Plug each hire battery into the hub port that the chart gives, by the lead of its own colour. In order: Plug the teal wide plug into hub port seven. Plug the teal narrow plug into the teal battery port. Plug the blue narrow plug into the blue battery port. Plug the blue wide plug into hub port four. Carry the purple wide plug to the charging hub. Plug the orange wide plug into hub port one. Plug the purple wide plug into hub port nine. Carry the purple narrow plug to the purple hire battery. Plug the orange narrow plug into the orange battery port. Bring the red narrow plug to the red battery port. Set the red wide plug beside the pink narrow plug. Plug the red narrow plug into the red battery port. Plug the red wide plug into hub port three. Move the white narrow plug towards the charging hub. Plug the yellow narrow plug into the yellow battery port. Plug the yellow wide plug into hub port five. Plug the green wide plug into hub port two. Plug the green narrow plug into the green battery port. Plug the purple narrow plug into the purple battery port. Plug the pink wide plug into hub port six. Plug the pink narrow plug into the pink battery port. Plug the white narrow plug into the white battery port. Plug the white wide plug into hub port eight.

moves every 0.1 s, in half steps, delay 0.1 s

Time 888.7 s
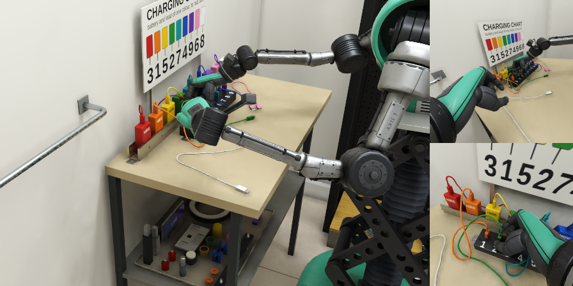C530 R493674594474588460409491541010t515529624i515565625m506543577r490540566l479539560e610636624 L502648522518578560554543428008t515469625i515436625m506456574r490460566l479461560e584644468

Rm500501500l500500499
Rm500501499
hold
Rm500501499
Rm500500499
Rm500500499
Rt500502500i500497500
R499500503t500504500i500495500
R500502504i500495500m500499500
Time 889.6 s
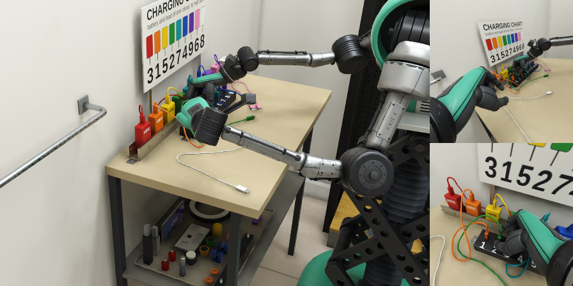C530 R493674594473588461409490541009t515530624i515563625m506544575r490540566l479539560e611636624 L502648522518578560554543428008t515469625i515436625m506456574r490460566l479461560e584644468

Rt500503500i501495500
Rt500499500
Rt501513496i502485495m500500498r500500499l500500499
Rt503528489i505472487m500500497r500500497l500500497
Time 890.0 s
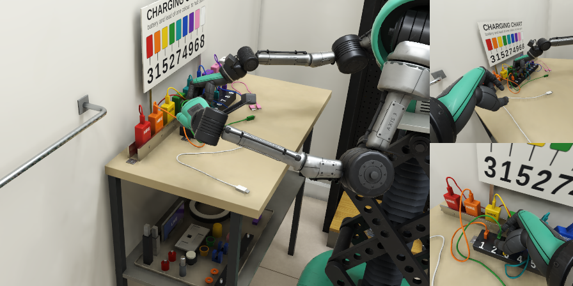C530 R493675594473588461409490541005t515531624i516559626m506543575r490540566l479539560e611636624 L502648522518578560554543428008t515469625i515436625m506456574r490460566l479461560e584644468

Rt505538482i508464479m500500497
Rm500500497r500500497l501500497
Rt504537482m500500497r500500497
Ri508464479m500500497l501501498
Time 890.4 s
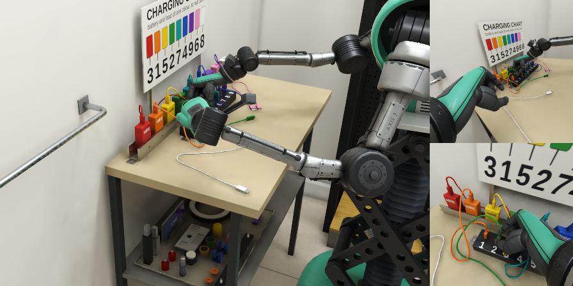C530 R493675594473588461409490541002t516533624i516557625m506544571r490540562l479540556e611636624 L502648522518578560554543428008t515469625i515436625m506456574r490460566l479461560e584644468

Rt505538481m500500497r500500497l500500498
hold
R499504498t504539480i508463478m500500497r500501497l500500498
R499506498
R500508500m500500497r500501498l500501498
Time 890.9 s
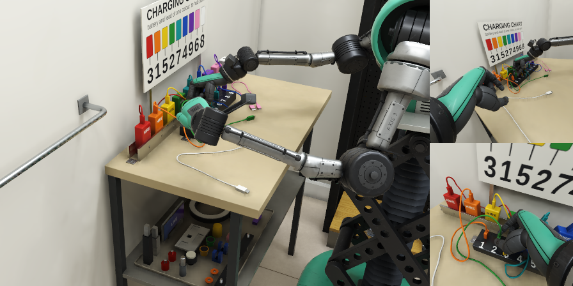C530 R493675594473588460409490541002t516533624i516557625m506544567r490540559l479540554e611636624 L502648522518578560554543428008t515469625i515436625m506456574r490460566l479461560e584644468

R501510502
R503512501t505539480i508462477m500501498r500501499
R502512499
Rm500501498r499501499l500501499
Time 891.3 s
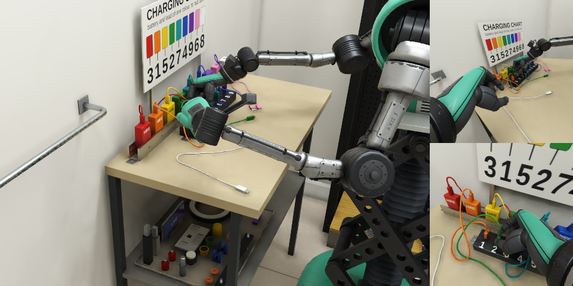C530 R493675594472587460409490541002t516534624i516558625m506544564r490541557l478541552e611636624 L502648522518578560554543428008t515469625i515436625m506456574r490460566l479461560e584644468

R500512500
hold
Rr500502499
hold
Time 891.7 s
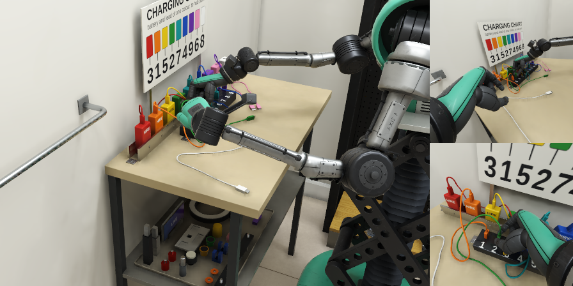C530 R493675594472587460409490541003t516534624i516558625m506545562r490543556l478542551e611636624 L502648522518578560554543428008t515469625i515436625m506456574r490460566l479461560e584644468

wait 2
R502516499t505541478i509460475
R502518499t505541477i509459474
R503520501
Rt505541477
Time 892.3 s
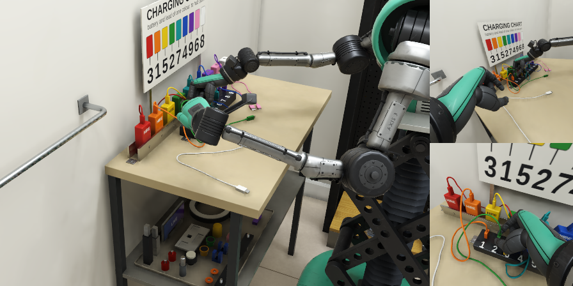C530 R493675594472587460409489541002t516535624i516558625m506545562r490543556l478542551e611637624 L502648522518578560554543428008t515469625i515436625m506456574r490460566l479461560e584644468

R503522501
R501522497
hold
R503518501
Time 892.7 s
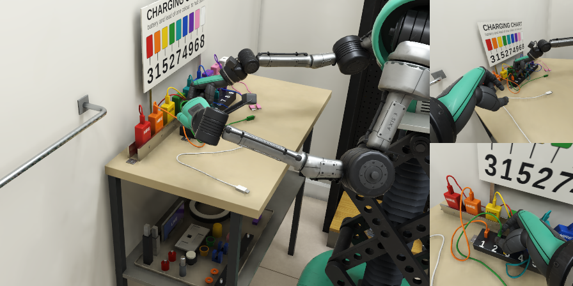C530 R493676594472587460409489541001t517537623i516561626m507545562r490543556l478542551e611637624 L502648522518578560554543428008t515469625i515436625m506456574r490460566l479461560e584644468

hold
hold
hold
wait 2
R502520499i510455472
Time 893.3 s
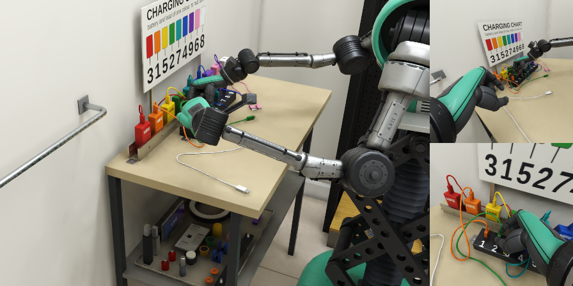C530 R493676594472588461409489541001t517537623i516561626m507545562r490543556l478542551e611637624 L502648522518578560554543428008t515469625i515436625m506456574r490460566l479461560e584644468

hold
R504522500
R505524502
R504524500
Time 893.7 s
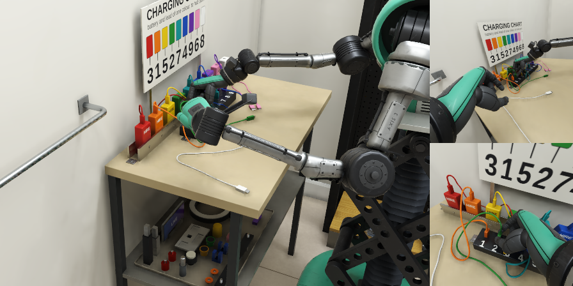C530 R493676594472588461409489541001t517538623i515561626m506545562r490543556l478542551e612637624 L502648522518578560554543428008t515469625i515436625m506456574r490460566l479461560e584644468

R504524498
hold
hold
R504524500
hold
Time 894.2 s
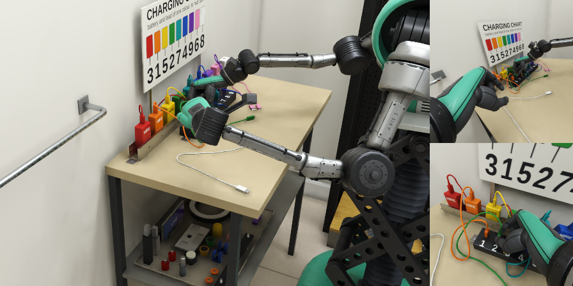C530 R493676594472588461409489541001t517538623i515561626m506545562r490543555l478542551e612637624 L502648522518578560554543428008t515469625i515436625m506456574r490460566l479461560e584644468

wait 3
R503514501t503534482i509458476m500499501r500499501l500500501
R500506500t501518493i505474489m500500502r500498504
R500504500t499497500i501496498m500497507r500498507l501498505
Rt498490501i500505499m500499510r500498508l501497508
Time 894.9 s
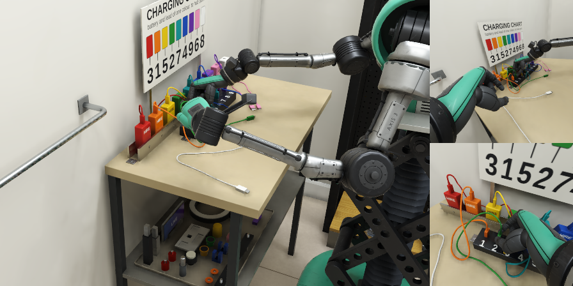C530 R493676594472588461409489541001t517537623i515561626m507545563r490542557l478542551e611637624 L502648522518578560554543428008t515469625i515436625m506456574r490460566l479461560e584644468

Rt498490501i500506499m500500510r500499504l501498508
Rt498492501i499506500m499501507r500500504l500499506
Rt499498501i499503501m499501505r500500504
Ri500500501m499501505r500500504l499500503
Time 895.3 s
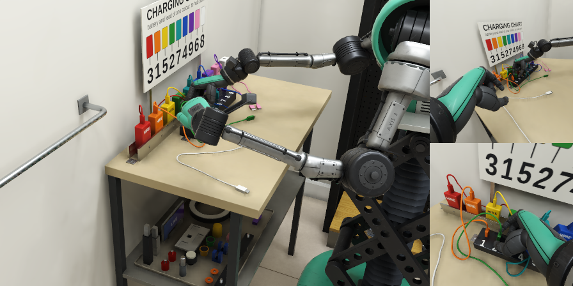C530 R494676594472588461409490541012t515528624i515566625m507543572r490540564l479539558e612637623 L502648522518578560554543428008t515469625i515436625m506456574r490460566l479461560e584644468

Ri500499500m500501504r500500502l499501503
hold
Rr500500499l500501501
hold
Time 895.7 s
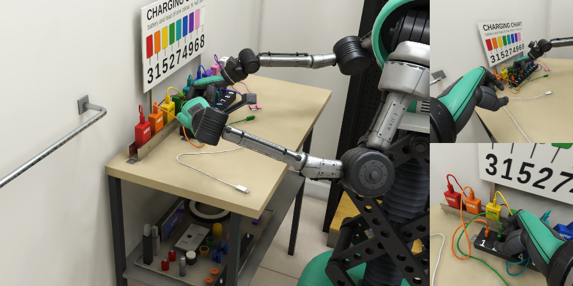C530 R494676594472588461409490541013t515527625i515567625m506543576r490540567l479539561e612637623 L502648522518578560554543428008t515469625i515436625m506456574r490460566l479461560e584644468

Rt500504500i500497500m500501500l500500499
R495500502t500507499i500495500m500501499r500500499
R493494505i500495500l500500499
Rt500505500i500495500
Rt500501500i500495500
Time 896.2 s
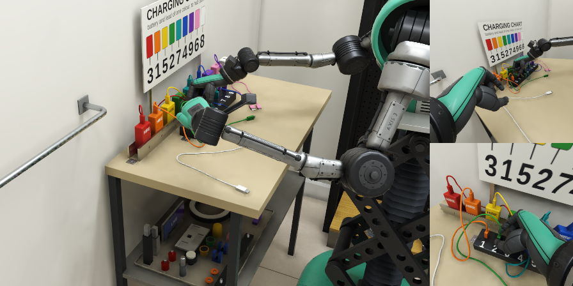C530 R493675594473588461409490541006t515532624i515562626m506544574r490540566l479539560e611637624 L502648522518578560554543428008t515469625i515436625m506456574r490460566l479461560e584644468

Ri500498500
R500500500t502517494i503483494m500500498r500500498l500500499
Rt504532486i506469485m500500497r500500497l500500497
Rt506541478i509461476m500500497r500500497
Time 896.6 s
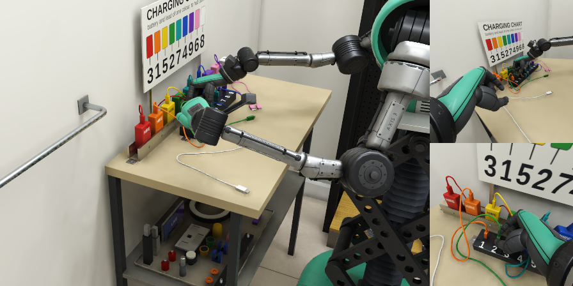C530 R493675594473588461409490541003t515534624i516559626m506544573r490540565l479539559e611637624 L502648522518578560554543428008t515469625i515436625m506456574r490460566l479461560e584644468

Ri508462477m500500497r500500497l501500497
R500498500m500500497r500500497
Rt505539479m500500497r500500497l500500498
Rt505539479m500500497r500500497l500500498
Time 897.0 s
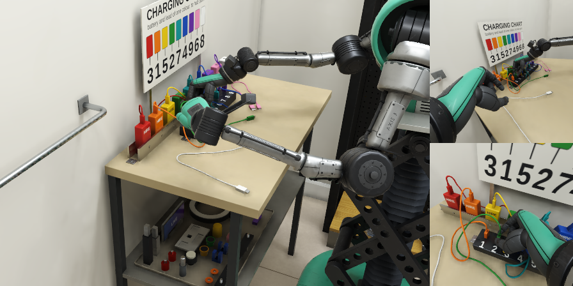C530 R493675594473588461409490541002t515535624i516559625m506544569r490540561l480539556e611637624 L502648522518578560554543428008t515469625i515436625m506456574r490460566l479461560e584644468

hold
R500500500t506543475i509458473m500500497r500501497l500501498
R501506497m500500497l500501498
R501512497t507544474i510458472m500500497l500501498
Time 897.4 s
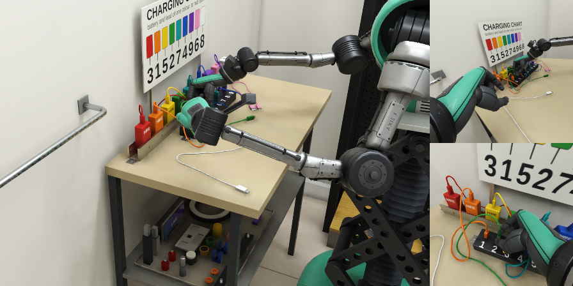C530 R493675594473588460409490541001t515535624i516559625m507544566r491541558l479540553e611637624 L502648522518578560554543428008t515469625i515436625m506456574r490460566l479461560e584644468

R502516499t507543475m500501497r499501498
R503518501l500501499
R504520500
R504522498i510456472r500502499l500501499
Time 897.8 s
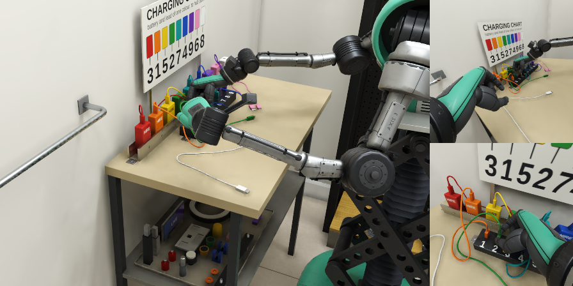C530 R493676594472587460409489541001t516537623i516560625m507545563r490542556l478541551e611637623 L502648522518578560554543428008t515469625i515436625m506456574r490460566l479461560e584644468

R504522500
R503524501
R502524499
R501524497
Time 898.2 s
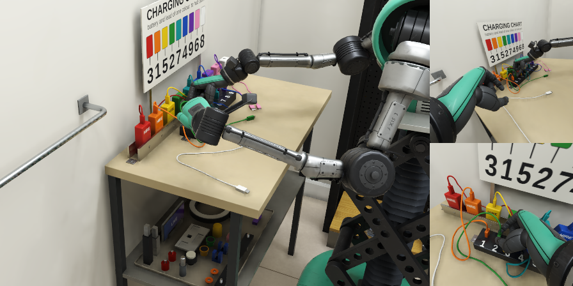C530 R493676594472587460409489541001t516537623i516561625m507545563r490543556l478542551e612637623 L502648522518578560554543428008t515469625i515436625m506456574r490460566l479461560e584644468

R502524499
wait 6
R502526499
hold
R503528501t506542475i510454471
hold
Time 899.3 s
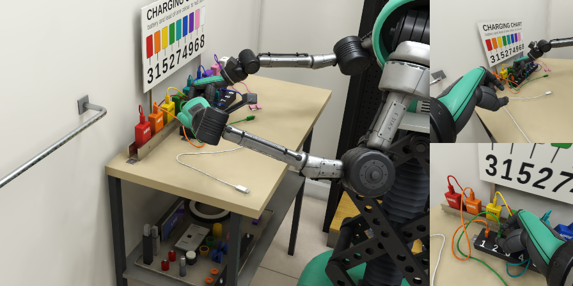C530 R493676594471587460409489541001t516538623i516561625m507545563r490543556l478542551e612637623 L502648522518578560554543428008t515469625i515436625m506456574r490460566l479461560e584644468

hold
R502528499
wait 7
R502516499t504537479i509457475m500499501r500499501l500500501
R500506500t501520491i504474489m500499505r500499502l500500503
R500506500t499498500i501496498m500499508r500499505l501498506
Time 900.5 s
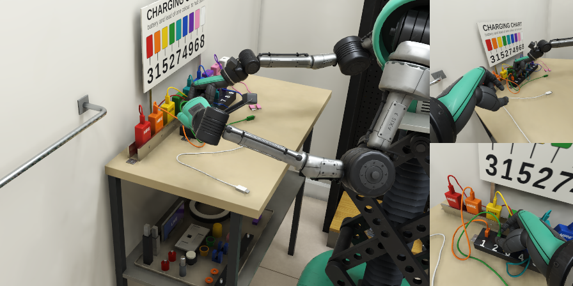C530 R494676594472587461409489541000t516538623i516562626m507545563r490543556l478542551e612637623 L502648522518578560554543428008t515469625i515436625m506456574r490460566l479461560e584644468

Rt498490501i498505500m500499509r500498505l501498507
Rt498490501i497506500m499500508r500499505l500498506
Rt499490501i498505500m499500506r500499504l500499505
Rt500497501i499502500m499501505r500499505
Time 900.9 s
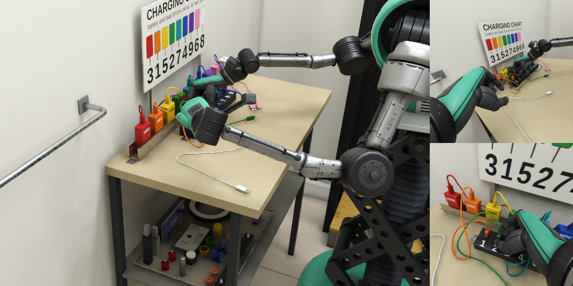C530 R494676594472588461409490541010t515530624i516565626m506543572r490541562l479539558e612637623 L502648522518578560554543428008t515469625i515436625m506456574r490460566l479461560e584644468

Rr500500505l500500503
Rt500502500i500499500r500500505l500500502
hold
Rm500501501r499500501
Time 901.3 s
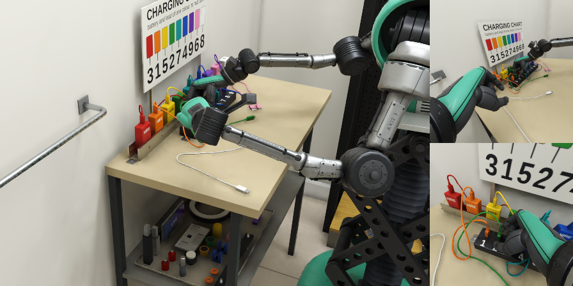C530 R494676593472588461409490541014t515527625i515567626m506543576r490540568l479539561e612637623 L502648522518578560554543428008t515469625i515436625m506456574r490460566l479461560e584644468

Rr499500501
R501504502l500500499
R502500504m501500500r500499500
R504492505r500500499
R508478508r500500499e504496518
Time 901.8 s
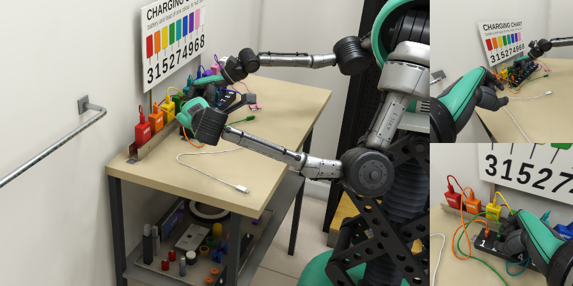C530 R494675594472588461409490541013t515527625i515567626m506544575r490540569l479539561e612637623 L502648522518578560554543428008t515469625i515436625m506456574r490460566l479461560e584644468

R511464510r500500498l500500499
R515448513m500500499
R521436517
R528430518501500497500r500501499
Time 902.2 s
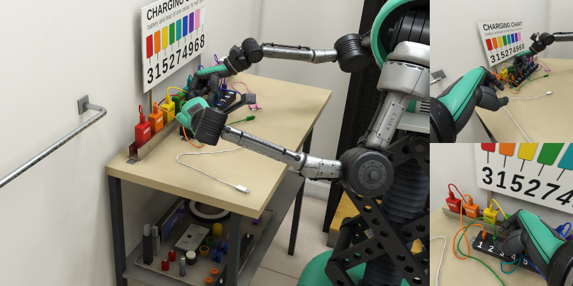C530 R496668596472588461409490541013t515527625i515566626m507544575r490540568l479539560e613637627 L502648522518578560554543428008t515469625i515436625m506456574r490460566l479461560e584644468

R531432517503502497500
R540448515509510491500r500501499
R547470512515516485500
R554486509519520479500
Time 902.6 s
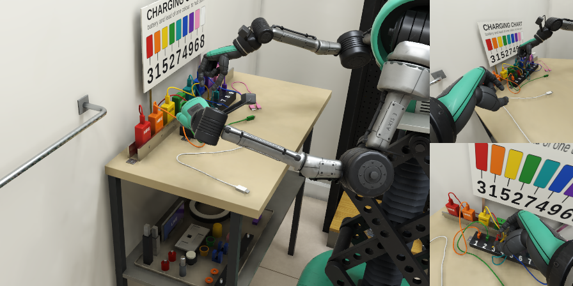C530 R504654600474591466411492545013t515527625i515566626m507544575r490540567l478539560e616635633 L502648522518578560554543428008t515469625i515436625m506456574r490460566l479461560e584644468

R556494508523520477500
R556496508523522477500e490492502
R556498508523522477500
R556498508522522475500
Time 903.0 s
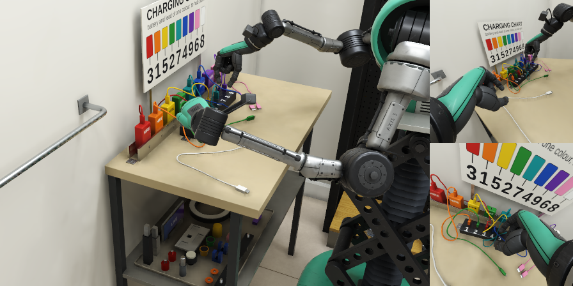C530 R515653602484597481417497556013t515527625i515566626m507544575r490541567l478539560e616635634 L502648522518578560554543428008t515469625i515436625m506456574r490460566l479461560e584644468

R553500507522522475500
R541498504518518481500
R528500503512512488500
R514500502508506492500
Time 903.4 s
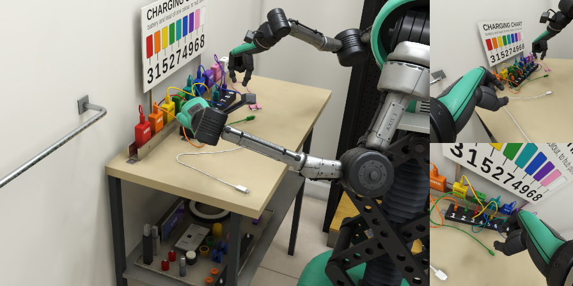C530 R527653604498600498427500568013t515527625i515566626m507544575r490541567l478539560e613634632 L502648522518578560554543428008t515469625i515436625m506456574r490460566l479461560e584644468

hold
hold
hold
hold
B500503500
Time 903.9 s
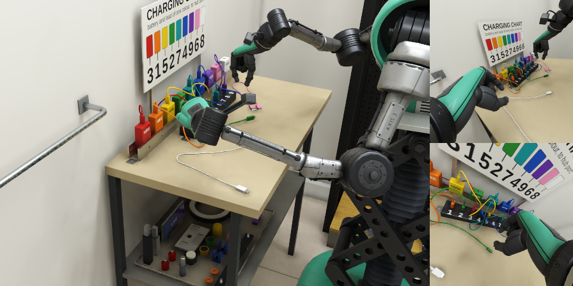C530 R528653605500600500428500570013t515527625i515566626m507544575r490541567l478539560e613634632 L502648522518578560554543428008t515469625i515436625m506456574r490460566l479461560e584644468

B500512500
B499524500
B498535501
B498542501
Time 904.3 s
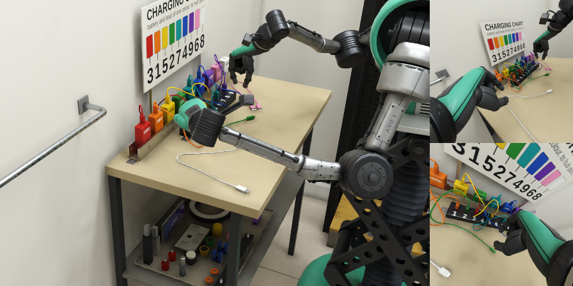C530 R526653602500600499428500570013t515527625i515566626m507544575r490541567l478539560e611633627 L500648519518579559554542427008t515469625i515436625m506456574r490460566l479461560e582644463

B498546501
B499546501
B499541501
B499532500
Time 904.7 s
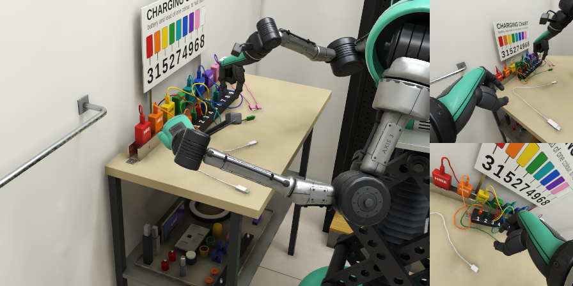C530 R518653580500600500428500569013t515527625i515566626m507544575r490541567l478539560e604634610 L492648497517578560554543428008t515469625i515436625m506456574r490460566l479461560e575644445

R502500504 B499521500
hold
hold
hold
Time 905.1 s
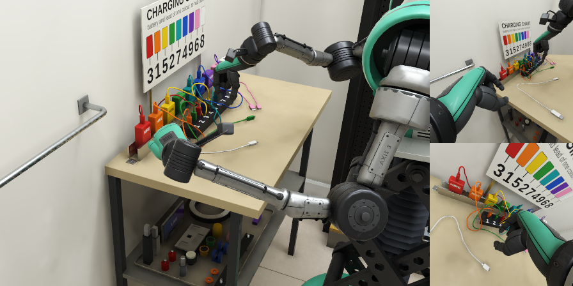C530 R515653572500600501428500569013t515527625i515566626m507544575r490541567l478539560e600633601 L489649490518578560555543428008t515469625i515436625m506456574r490460566l479461560e572644436

hold
hold
hold
hold
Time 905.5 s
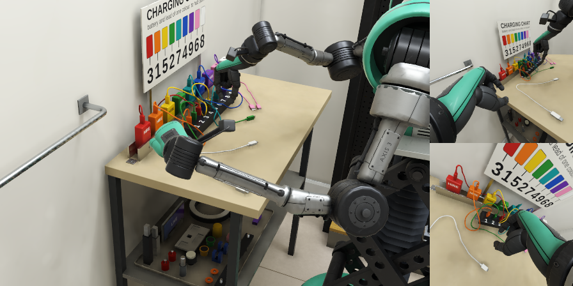C530 R515653574500600500428500569013t515527625i515566626m507544575r490541567l478539560e600634601 L489648491517578560554543428008t515469625i515436625m506456574r490460566l479461560e572644437

hold
hold
hold
hold
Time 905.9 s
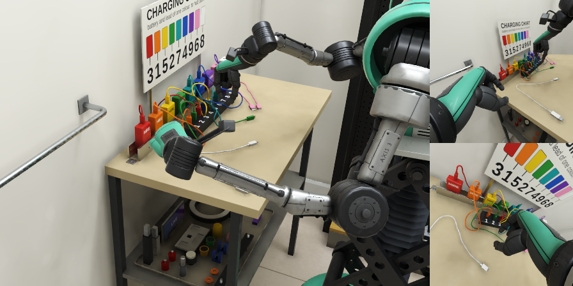C530 R515653574500600500428500569013t515527625i515566626m507544575r490541567l478539560e600634601 L490648491517578560554543428008t515469625i515436625m506456574r490460566l479461560e572644437

R504502505505502496500
R509506516509504492500
R516512528515506485500
R523518538519508479500
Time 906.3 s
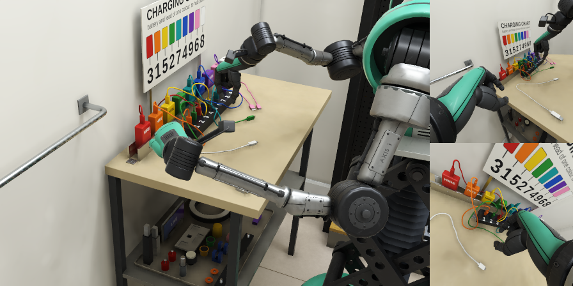C530 R517654576504600505429500571013t515527625i515566626m507544575r490541567l478539560e599633601 L489648491517578560554543428008t515469625i515436625m506456574r490460566l479461560e572644437

R525522543524508474500
R525522542524508474500e481466526
R522520536522508475500e465416559
R521518539519508479500e463402560
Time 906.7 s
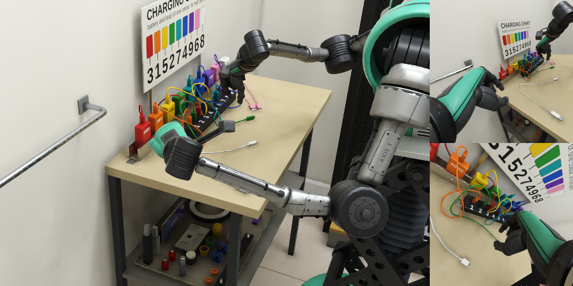C530 R523658585523595520433500575013t515527625i515566626m507544575r490541567l478539560e597629604 L490648491517578560554543428008t515469625i515436625m506456574r490460566l479461560e572644437

R522516541517510479500e469416540
R524522540517510475500e469428520
R526522545520510472500e468432507
R526522550522510471500e471440499
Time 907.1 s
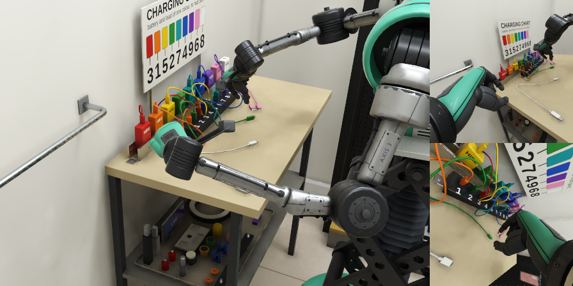C530 R528662594540586530439500579013t515527625i515566626m507544575r490541567l478539560e590611613 L490648491517578560554543428008t515469625i515436625m506456574r490460566l479461560e572644437

R525524548522510471500e471454489
R526530545520510472500e475474483
R522532541518508472500e480488478
R517536530513506479500e483498475
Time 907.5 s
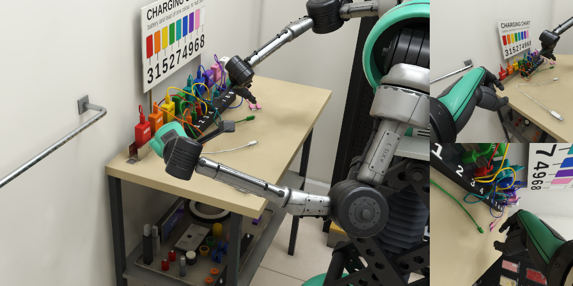C530 R535668604559570539445500583013t515527625i515566626m507544575r490541567l478539560e584602611 L489648491517578560554543428008t515469625i515436625m506456574r490460566l479461560e572644437

R509538516510504487500e484504472
R505534507506502493500e487504475
R501526502e490504482
R500512500
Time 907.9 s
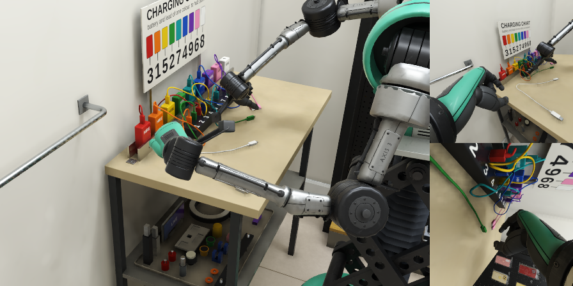C530 R537674607567562542447500585013t515527625i515566626m507544575r490541567l478539560e581602606 L489648491517578560554543428008t515469625i515436625m506456574r490460566l479461560e572644437

hold
R500500500500500500500
hold
hold
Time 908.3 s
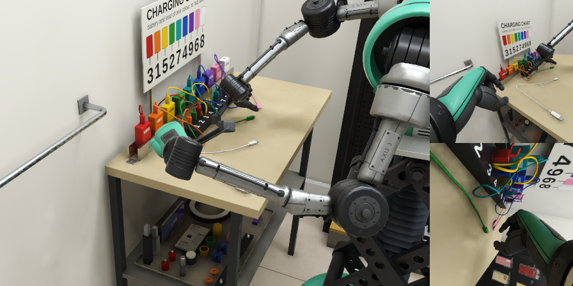C530 R537676608567562542447500585013t515527625i515566626m507544575r490541567l478539560e580602605 L490648491517578560554543428008t515469625i515436625m506456574r490460566l479461560e572643437

hold
R507516495
R510530489
R509532490
R505524496
